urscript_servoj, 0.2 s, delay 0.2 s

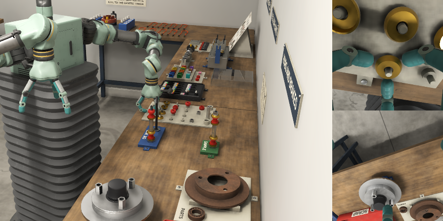R joints 109 69 -84 116 -126 139 119, 382 -369 284, 0 0 -100, 55 84 0, 142, tips 0 -82 147, 71 41 147, -71 41 147. L joints 64 63 -85 125 -141 98 5, 365 294 -1, 0 0 -100, 88 -48 0, 41, tips 0 29 132, 24 -14 132, -24 -14 132. Torso joints 401. Base. Camera 1246 -1190 776, -43 81 -40, 87 49 3
servoj([1.9099, 1.2085, -1.4586, 2.0172, -2.2058, 2.4338, 2.0777]) # right
rq_move(0) # right
set_thumb([0.000, -0.082, 0.147]) # right
set_index([0.071, 0.041, 0.147]) # right
set_middle([-0.071, 0.041, 0.147]) # right
servoj([1.1209, 1.0939, -1.4922, 2.1894, -2.4568, 1.7180, 0.0833]) # left
rq_move(182) # left
set_thumb([0.000, 0.029, 0.132]) # left
set_index([0.024, -0.014, 0.132]) # left
set_middle([-0.024, -0.014, 0.132]) # left
set_torso([0.401])
set_base([0.000, 0.000, 0.0000])

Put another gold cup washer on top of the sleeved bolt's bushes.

servoj([1.9102, 1.2071, -1.4591, 2.0159, -2.2061, 2.4344, 2.0773]) # right
servoj([1.1156, 1.0921, -1.4946, 2.1847, -2.4582, 1.7133, 0.0838]) # left
rq_move(204) # left
set_thumb([0.000, 0.023, 0.133]) # left
set_index([0.018, -0.011, 0.133]) # left
set_middle([-0.019, -0.011, 0.133]) # left
set_base([0.000, 0.000, -0.0004])
